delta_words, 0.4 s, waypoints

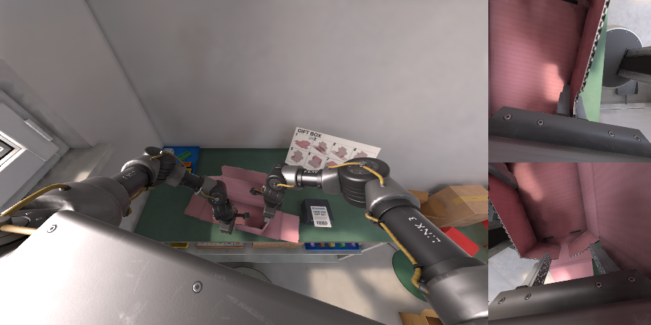R 115 751 308, 0 100 3, 25 -3 97, 74. L -54 829 260, 14 99 -3, -25 1 -97, 3. Base. Camera 1625, 0 78 63, 100 0 0

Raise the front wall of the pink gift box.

R left 2 down 7 near 18 tipnear 2 close 1 L down 1 tipnear 1 close 2 B500500501
